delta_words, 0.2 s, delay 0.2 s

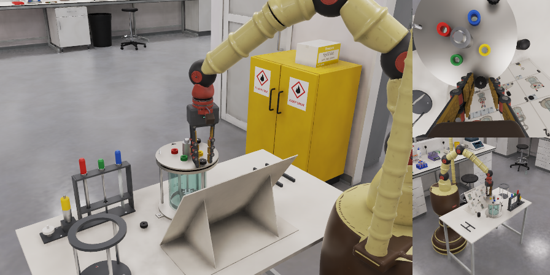R -7 573 1117, 0 100 0, 95 -1 31, 33. Base. Camera 810, 0 41 91, 100 -1 0

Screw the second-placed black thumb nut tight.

R right 0 ccw 54
